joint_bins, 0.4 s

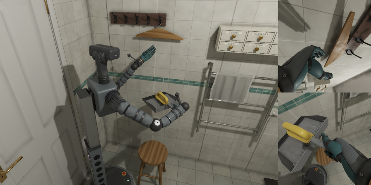R joints 53 48 -41 70 97 -80 16, 488 -197 1051, -45 60 -67, 89 25 -37, 0, tips 64 96 80, 22 41 80, 5 38 65, -10 38 59, -24 37 54. L joints 44 23 -13 107 -22 -36 172, 584 218 1443, 56 -39 73, -70 -69 17, 75, tips 15 -2 125, 21 -92 125, 4 -92 125, -12 -92 122, -28 -94 107. Torso joints 848. Camera -278 -1067 1939, 42 74 -52, 87 -50 -1

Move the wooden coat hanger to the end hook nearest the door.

129 128 128 128 128 128 128 0 128 128 128 128 128 128 128 128 128 128 128 128 128 128 128 141 128 143 110 158 138 100 201 128 128 128 128 128 128 128 128 128 128 128 128 128 128 128 127
